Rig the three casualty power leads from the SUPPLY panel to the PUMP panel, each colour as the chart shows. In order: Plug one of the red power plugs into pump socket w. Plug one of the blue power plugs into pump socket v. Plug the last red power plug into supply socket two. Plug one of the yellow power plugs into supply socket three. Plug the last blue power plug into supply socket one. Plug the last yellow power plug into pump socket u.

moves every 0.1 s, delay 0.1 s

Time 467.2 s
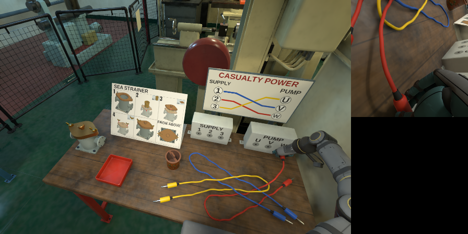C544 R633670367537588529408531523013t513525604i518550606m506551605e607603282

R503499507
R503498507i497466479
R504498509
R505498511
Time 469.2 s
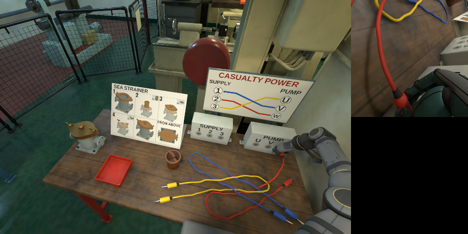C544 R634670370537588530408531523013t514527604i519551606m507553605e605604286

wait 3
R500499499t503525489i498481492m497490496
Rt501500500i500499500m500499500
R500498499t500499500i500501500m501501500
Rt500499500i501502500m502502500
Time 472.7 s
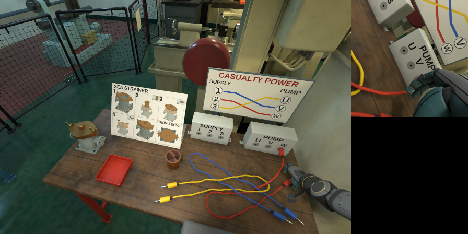C544 R619659329525596510509488599057t513505605i518574605m503574605e589559249

R506503489499525501500
R506503489498525501500
R503504487497525500500
R499505483496525500500
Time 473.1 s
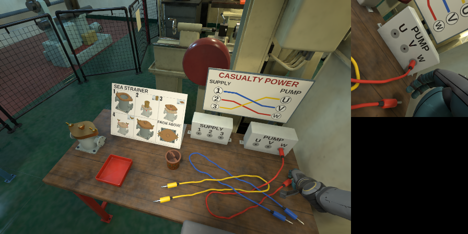C544 R621661325525597501537490592057t513505605i518574605m503574605e581553260

R493507476494524499500
R488510471493524498500
R486515469492524498500
R486519471492523498500
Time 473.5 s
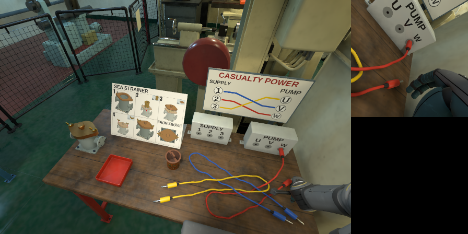C544 R618663317525596488560494579057t513505605i518574605m503574605e574551267

R491519477492519498500
R495516485493514498500
R498510492
R499505497497504499500
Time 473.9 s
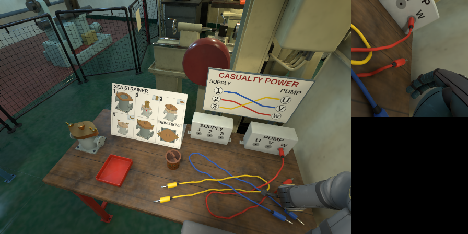C544 R616669310523594477574498568057t513505605i518574605m503574605e575552272

hold
hold
hold
hold
R502505500t500504500i500495500m500495500
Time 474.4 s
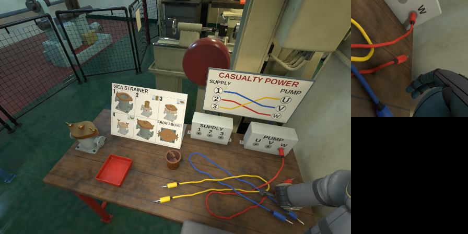C544 R616669310524594476575499566057t513505605i518574605m503574605e575553272

R504509499
R506513498m500495500
R506515498t500503500i500495500m500495500e519511503
R507519496t500503500i500495500m500495500
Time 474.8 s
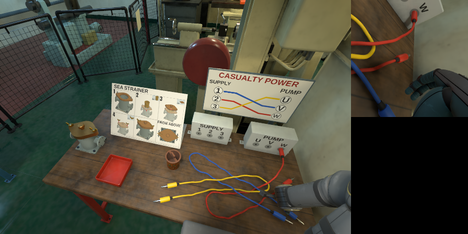C544 R617672309524594475575499566049t513509605i518569605m503569605e579555274

R508524495t500504500i500495500m500495500
R506523494500499500500i500495500m500495500
R504517495t500504500i500495500m500495500
R501510496t500504500i500495500m500495500
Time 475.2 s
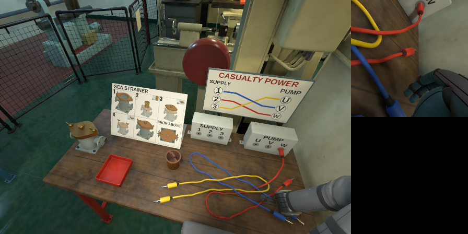C544 R619679308524594475574499567039t513512605i518563605m503563605e586561275

Rt500504500i500495500m500495500
Rt500505500i500495500m500495500
R499501499t500505500i500495500m500495500
Rt500505500i500494500m500494500
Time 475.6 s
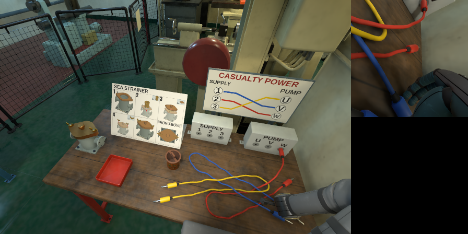C544 R619681307524594476574498567029t513517605i518559606m503557605e587562275

Rt500506500i500494500m500494500
Rt500506500i500493500m500494500
Rt500506500i500493500m500494500
Rt500501499i500492499m500499499
